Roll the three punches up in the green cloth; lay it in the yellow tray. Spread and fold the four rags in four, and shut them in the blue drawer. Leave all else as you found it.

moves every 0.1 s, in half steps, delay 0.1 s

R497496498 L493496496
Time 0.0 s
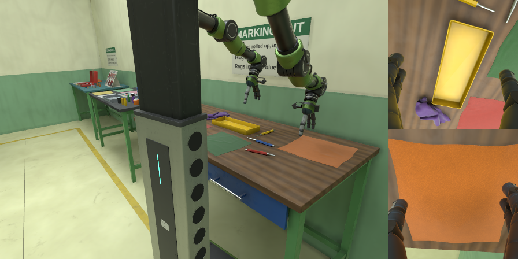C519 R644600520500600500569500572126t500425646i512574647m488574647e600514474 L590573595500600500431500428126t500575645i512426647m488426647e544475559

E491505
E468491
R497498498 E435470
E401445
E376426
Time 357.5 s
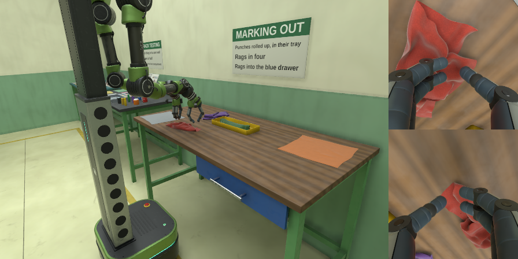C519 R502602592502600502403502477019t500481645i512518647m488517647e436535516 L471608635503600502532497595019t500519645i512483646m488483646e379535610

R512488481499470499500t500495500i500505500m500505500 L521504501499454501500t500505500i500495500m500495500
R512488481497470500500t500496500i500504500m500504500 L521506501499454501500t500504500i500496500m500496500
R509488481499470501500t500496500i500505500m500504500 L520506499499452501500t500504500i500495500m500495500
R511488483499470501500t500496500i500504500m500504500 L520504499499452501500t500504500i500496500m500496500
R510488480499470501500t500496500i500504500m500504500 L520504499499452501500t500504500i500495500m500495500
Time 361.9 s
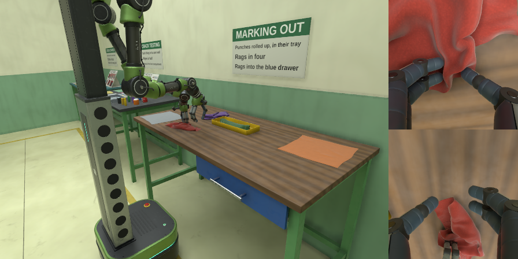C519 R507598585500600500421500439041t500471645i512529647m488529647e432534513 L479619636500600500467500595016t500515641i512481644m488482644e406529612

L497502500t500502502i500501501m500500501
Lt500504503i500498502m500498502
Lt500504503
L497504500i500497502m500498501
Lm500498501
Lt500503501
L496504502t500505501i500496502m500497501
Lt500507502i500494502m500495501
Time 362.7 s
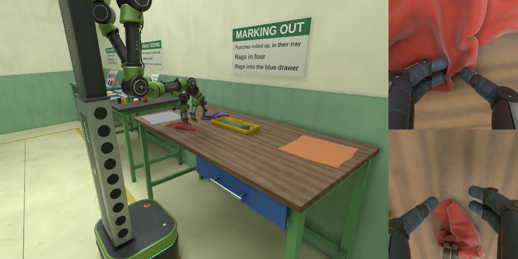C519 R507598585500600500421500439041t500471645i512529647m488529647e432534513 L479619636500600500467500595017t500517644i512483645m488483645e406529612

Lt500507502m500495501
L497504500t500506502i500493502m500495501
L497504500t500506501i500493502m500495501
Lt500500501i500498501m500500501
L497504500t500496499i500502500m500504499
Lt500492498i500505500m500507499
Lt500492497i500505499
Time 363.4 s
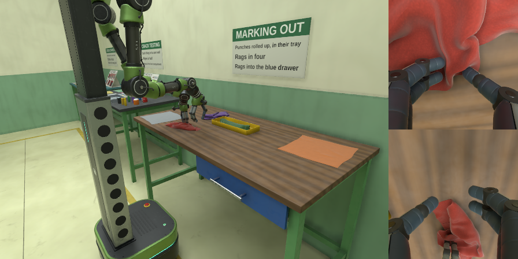C519 R507598585500600500421500439041t500471645i512529647m488529647e432534513 L479619637500600500467500595022t500519645i512481645m488480646e406529612

L496502502t500490497i500508498m500508498
L496502502i500506499
L496502502t500492498i500508499m500507498
Lm500505499
L497502500t500498500i500503500m500503500
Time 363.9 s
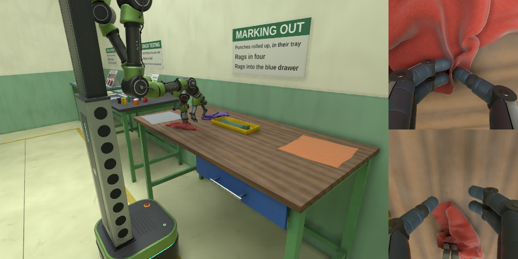C519 R507598585500600500421500439041t500471645i512529647m488529647e432534513 L479620637500600500467500595002t500508641i512490644m488489644e406529612

L497504500t500501501i500501501m500501501
Lt500502502i500499501m500499501
Lt500503502
Lt500503502i500498502m500498501
Li500497502
Lt500503502
L497504503t500504502i500497502m500497502
Lt500502501m500498501
Lt500498500i500501501m500502500
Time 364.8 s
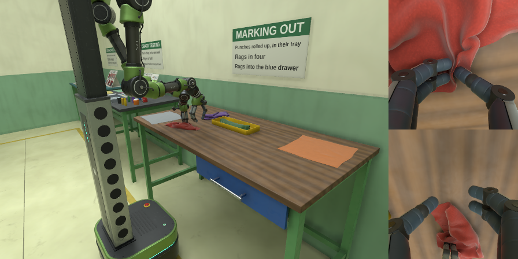C519 R507598585500600500421500439041t500471645i512529647m488529647e432534513 L479619637500600500467500595005t500511644i512489645m488488645e406529612

L496504502t500494498i500504499m500505499
hold
L496502502t500491496i500507498m500507497
Lt500491496m500507497
L496504502t500486493i500511496m500512495
Lt500484491i500513495m500513494
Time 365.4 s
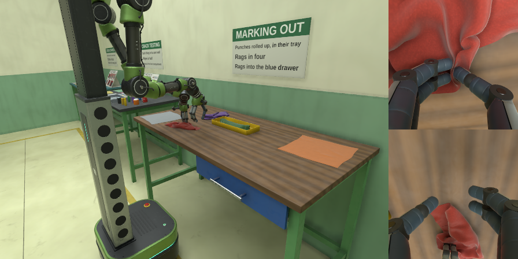C519 R507598585500600500421500439041t500471645i512529647m488529647e432534513 L479619637500600500467500595000t500508643i512492644m488490645e406529612

Lm500514494
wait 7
L497494500
L497488500
L497478500
L497466500500502500500
L496454504500508500500t500483491
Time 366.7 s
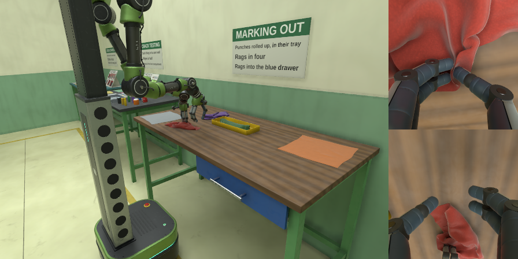C519 R507598585500600500421500439041t500471645i512529647m488529647e432534513 L479617638500600500468500595000t500508643i512492645m488491645e404530612

L495444509500518500500
L494436516500530500500
L492432520500540500500
L492428523500546500500
L491426527501548499500
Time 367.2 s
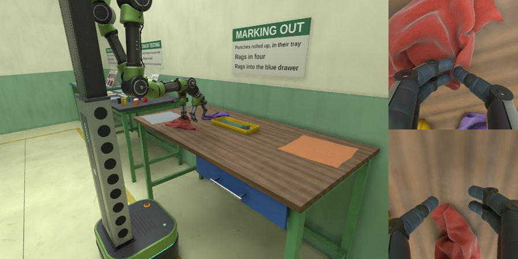C519 R507598585500600500421500439041t500471645i512529647m488529647e432534513 L478605640500600500487500599000t500508643i512492645m488491645e396532612

L486430536503548497500
L481438545505548494500
L474446558510548493500
L467452565511548491500
L465456571514546488500
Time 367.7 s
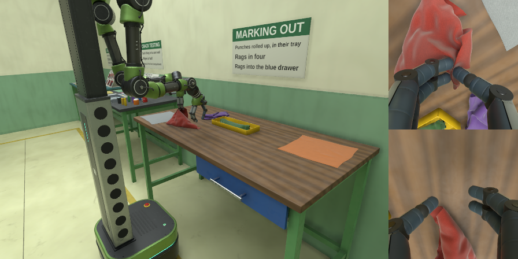C519 R507598585500600500421500439041t500471645i512529647m488529647e432534513 L475593650504600503520497598000t500508643i512492645m488491645e385534612

L463460572514544488500
L469466564512538490500
L475472551512530492500
L484480532508520494500
hold
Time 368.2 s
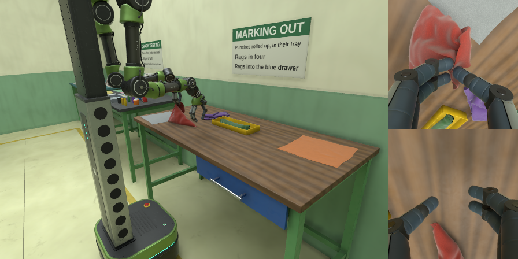C519 R506598585500600500421500439041t500471645i512529647m488529647e432534513 L469586662511599509543487590000t500508643i512492645m488491645e375535610

Li500513494
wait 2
L499500499
L499498499
L500490494501498499500
L502478489503494497500
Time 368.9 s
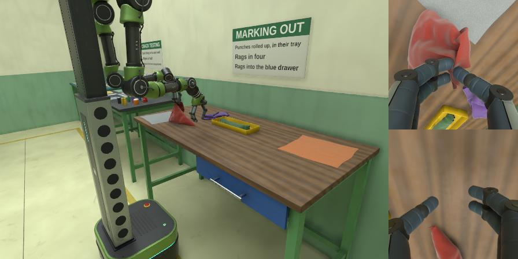C519 R507598585500600500421500439041t500471645i512529647m488529647e432534513 L469586662512599509544486589000t500508643i512492645m488491645e374535610

L508458480505490491500
L511440470507486487500
L515424463508482483500
L517416458508480480500
L518412457509478478500
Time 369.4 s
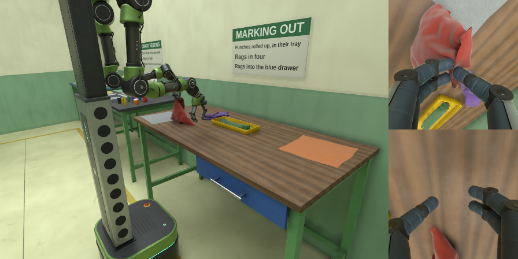C519 R507598585500600500421500439041t500471645i512529647m488529647e432534513 L472574657520597515534479592000t500508643i512492645m488491645e372535609

L518412457508478477500
L517410458508478477500
L515410460506478476500
L514408461505478477500
L513408463505478477500
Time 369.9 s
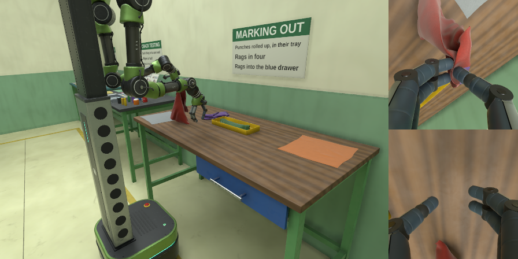C519 R507598585500600500421500439041t500471645i512529647m488529647e432534513 L476557649532592524516470594000t500508643i512492645m488491645e373535609

L513408463505478477500
L511408464502478477500
L513410465502478477500
L511416467501480479500
L509432473501484482500
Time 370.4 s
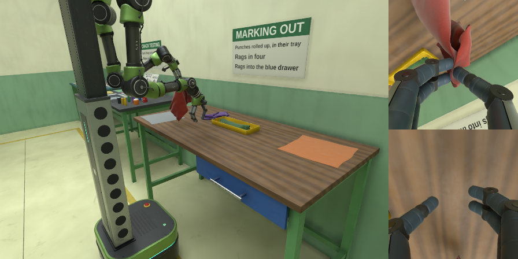C519 R507598585500600500421500439041t500471645i512529647m488529647e432534513 L479539642541586532497467594000t500508643i512492645m488491645e379535609

L505448480501488487500
L501468487500492492500
hold
hold
hold
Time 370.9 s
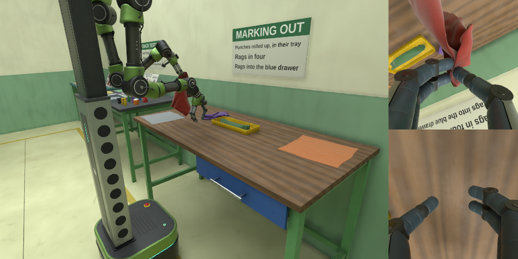C519 R507598585500600500421500439041t500471645i512529647m488529647e432534513 L480532640545583534489467594000t500508643i512492645m488491645e382535609

hold
hold
hold
hold
hold
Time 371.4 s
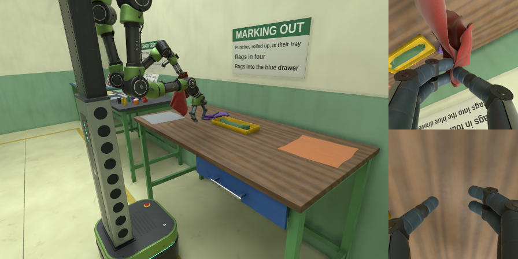C519 R507598585500600500421500439041t500471645i512529647m488529647e432534513 L480532640545583534489467594000t500508643i512492645m488491645e382534609

hold
hold
hold
hold
hold
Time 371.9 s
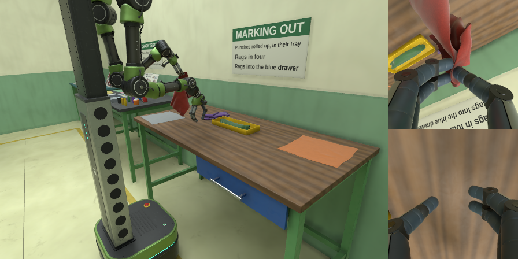C519 R507598585500600500421500439041t500471645i512529647m488529647e432534513 L480532640545583534489467594000t500508643i512492645m488491645e382535609

hold
hold
hold
hold
hold
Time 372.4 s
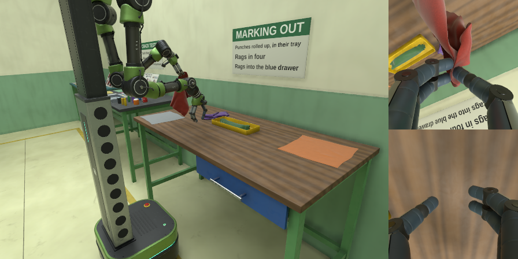C519 R507598585500600500421500439041t500471645i512529647m488529647e432534513 L480532640545583534489467594000t500508643i512492645m488491645e382535609

hold
hold
hold
hold
hold
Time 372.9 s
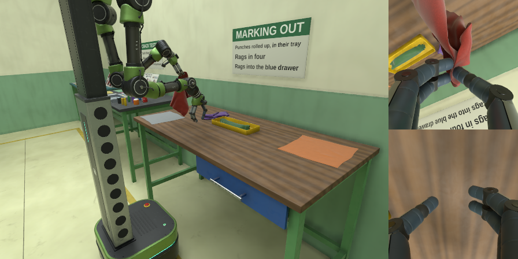C519 R507598585500600500421500439041t500471645i512529647m488529647e432534513 L480532640545583534489467594000t500508643i512492645m488491645e382535609

hold
hold
hold
hold
hold
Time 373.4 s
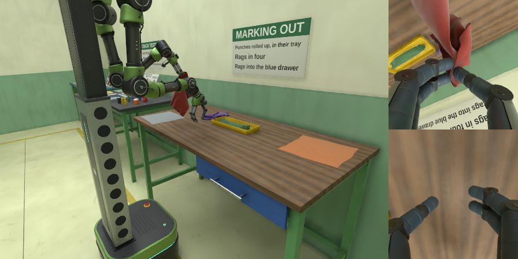C519 R507598585500600500421500439041t500471645i512529647m488529647e432534513 L480532640545583534489467594000t500508643i512492645m488491645e382535609

hold
hold
hold
hold
hold
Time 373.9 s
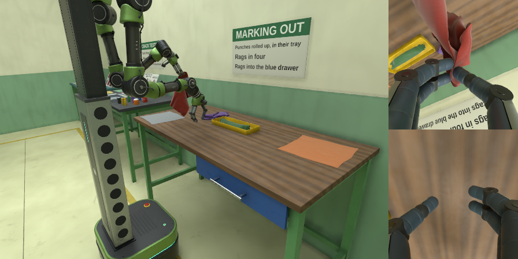C519 R507598585500600500421500439041t500471645i512529647m488529647e432534513 L480532640545583534489467594000t500508643i512492645m488491645e382535609

hold
hold
hold
hold
hold
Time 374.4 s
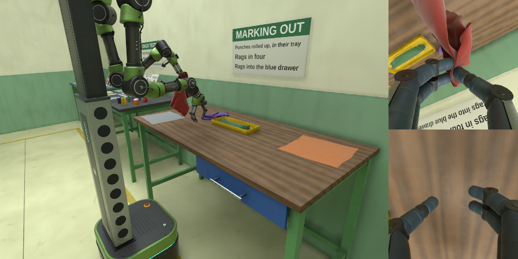C519 R507598585500600500421500439041t500471645i512529647m488529647e432534513 L480532640545583534489467594000t500508643i512492645m488491645e382535609

hold
hold
hold
hold
hold
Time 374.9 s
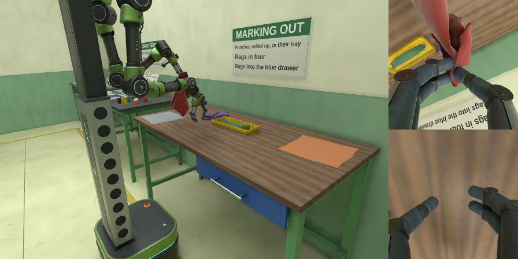C519 R507598585500600500421500439041t500471645i512529647m488529647e432534513 L480532640545583534489467594000t500508643i512492645m488491645e382535609

hold
hold
hold
R499496504503502503500t500499500
R499494510507506507500i500501500m500501500
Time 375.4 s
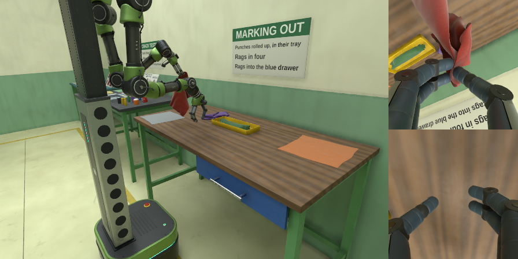C519 R507598585500600501421500439041t500470645i512529647m488529647e432534513 L480532640545583534489467594000t500508643i512492645m488491645e382535609

R499488521515514514500
R500486530521520519500t500499500
R502482537525524523500t500499500m500501500
R502480540528526526500t500499500i500501500m500501500
R502478542528526529500t500499500
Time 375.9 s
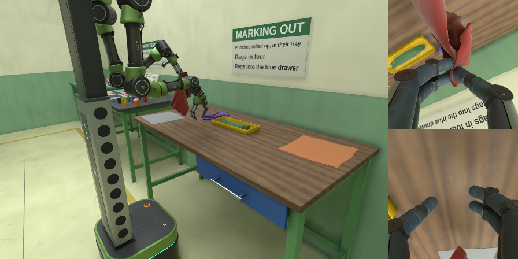C519 R507595591489598514414497449043t500469645i512530647m488530647e434535516 L480532640545583534489467594000t500508643i512492645m488491645e382535609

R500478544528526531500t500498500i500501500m500501500
R502480545527526533500i500501500m500501500
R502480545527528533500i500502500m500502500
R502480545526526534500i500501500
R502480545526526534500t500499500i500501500
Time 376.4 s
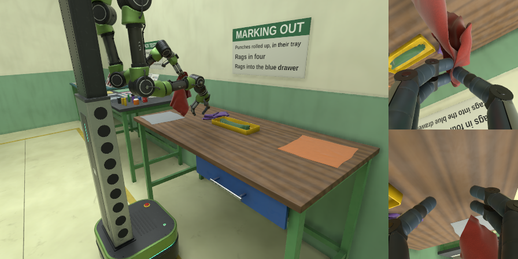C519 R507591601472589535408485464047t500467645i512531647m488531647e439535521 L480532640545583534489467594000t500508643i512492645m488491645e382535609

R503478544524524536500i500501500
R502480542523524537500t500499500m500501500
R502480542520522537500i500501500
R500482541519520536500
R500484533515516530500
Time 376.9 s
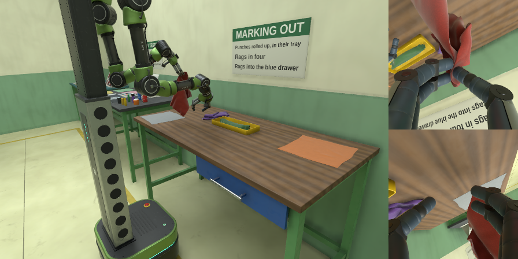C519 R507587610458574553409466476048t500467645i512532647m488532647e445535525 L480532640545583534489467594000t500508643i512492645m488491645e382535609

R500488524512512522500
hold
hold
R497498503
hold
